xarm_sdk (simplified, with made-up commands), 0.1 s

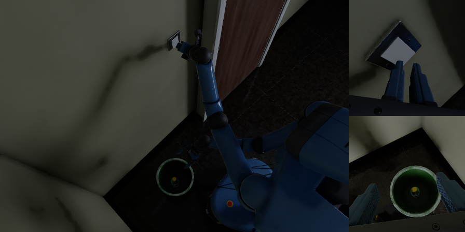R 487 222 676, 21 64 -73, 95 -32 0, 94. L 787 -91 1252, 80 -19 -57, -57 -54 -62, 14. Camera 172 505 2320, 32 -26 -91, -71 -70 -5
right.set_servo_cartesian([487.0, 222.3, 676.2, -180.0, -42.8, 71.6])
right.set_gripper_position(847)
left.set_servo_cartesian([787.3, -90.9, 1252.0, -132.8, -32.3, -76.9])
left.set_gripper_position(130)

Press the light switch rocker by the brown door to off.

right.set_servo_cartesian([485.7, 222.3, 676.7, -180.1, -42.8, 71.7])
left.set_servo_cartesian([745.2, -91.4, 1247.9, -132.7, -32.2, -76.9])
left.set_gripper_position(427)
